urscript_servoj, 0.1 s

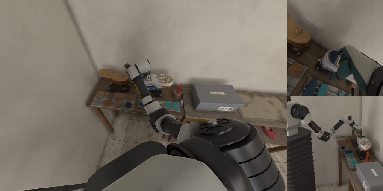R joints 31 6 83 -16 -83 33, 579 -335 208, 0 0 -100, 80 -60 0, 47, tips 15 4 124, 15 89 125, 7 43 74, -10 40 66, -21 39 59. Torso joints 438. Base. Head -30 52. Camera 59 -41 754, 54 -31 -79, -50 -87 0
servoj([0.5458, 0.1058, 1.4544, -0.2727, -1.4558, 0.5751])
rq_move(130)
set_thumb([0.015, 0.004, 0.124])
set_index([0.015, 0.089, 0.125])
set_middle([0.007, 0.043, 0.074])
set_ring([-0.010, 0.040, 0.066])
set_little([-0.021, 0.039, 0.059])
set_torso([0.438])
set_base([0.000, 0.000, 0.0000])
set_head([-0.5196, 0.9017])

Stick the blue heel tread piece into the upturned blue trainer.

servoj([0.5450, 0.1070, 1.4504, -0.2714, -1.4513, 0.5763])
set_thumb([0.016, 0.004, 0.124])
set_middle([0.007, 0.044, 0.073])
set_ring([-0.010, 0.040, 0.065])
set_base([0.000, 0.000, 0.0001])
set_head([-0.5181, 0.9013])
